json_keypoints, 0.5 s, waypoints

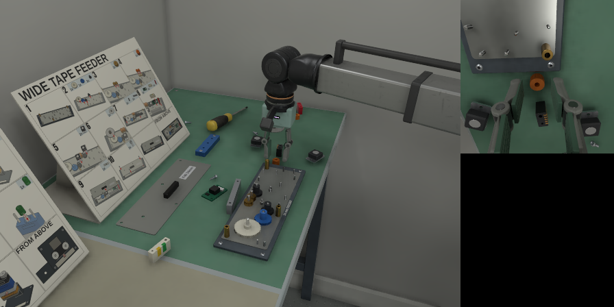R 794 -230 32, 0 0 -100, 100 0 0, 33. Base. Camera 578 673 561, 30 -81 -50, -94 -35 0
{"arm": {"points": [794.1, -229.6, 151.9, 767.7, -229.5, 32.0, 820.4, -229.5, 31.9]}, "base": [0.0, 0.0, 0.000]}

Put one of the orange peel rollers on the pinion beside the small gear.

{"arm": {"points": [793.9, -229.0, 138.3, 767.8, -229.4, 18.2, 820.4, -229.6, 18.3]}, "base": [0.0, 0.3, 0.000]}
